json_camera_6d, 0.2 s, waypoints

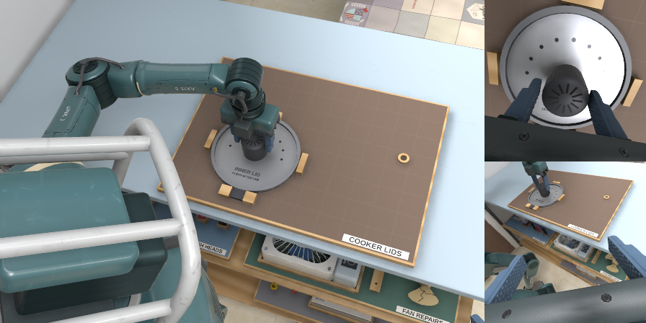R 268 245 712, -23 -41 88, 94 -34 9, 110. L 25 -44 1129, 10 50 86, 92 29 -28, 63. Base. Camera 1013, -10 -51 -85
{"right": {"position": [0.268, 0.245, 0.712], "rotation": [-0.265, -0.846, -0.463, 0.936, -0.340, 0.086], "gripper": 0.110}, "left": {"position": [0.025, -0.044, 1.129], "rotation": [0.388, -0.813, 0.434, 0.916, 0.291, -0.275], "gripper": 0.063}, "base": [0.000, 0.000, 0.000]}

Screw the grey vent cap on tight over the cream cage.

{"right": {"position": [0.268, 0.245, 0.712], "rotation": [-0.265, -0.846, -0.463, 0.936, -0.340, 0.086], "gripper": 0.110}, "left": {"position": [0.025, -0.044, 1.129], "rotation": [0.387, -0.813, 0.434, 0.917, 0.290, -0.275], "gripper": 0.063}, "base": [0.000, 0.000, 0.000]}
